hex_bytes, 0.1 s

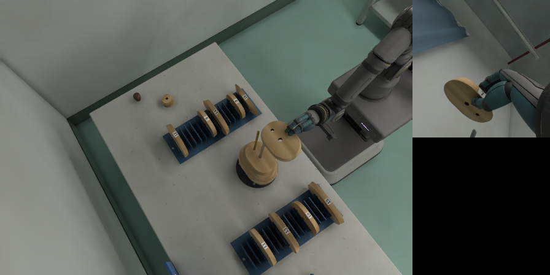R 187 878 344, -84 7 -54, -6 -100 -4, 13, tips 12 27 105, 17 52 105, 3 52 105. Base. Camera 1302, -6 93 36, 100 6 0

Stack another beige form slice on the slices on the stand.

7817B58097EC802807FFF800800800800800800800800800800800800
